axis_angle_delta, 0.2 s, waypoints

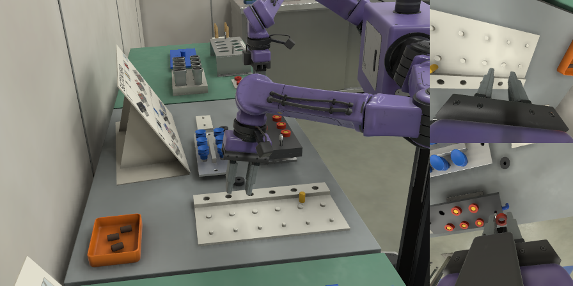R 437 -11 146, 0 0 -100, 21 -98 0, 25. L 472 419 73, 18 7 -98, 96 20 19, 32. Base. Camera 404 1249 595, 12 -89 -44, -99 -11 -5

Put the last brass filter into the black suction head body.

right position: 0.0 0.0 0.0; rotation: 0.53 -0.78 -0.33 0.2; gripper: 2.0
left position: -6.5 -2.1 0.2; rotation: -0.42 0.91 0.00 5.9
base: 0.0 0.0 0.0
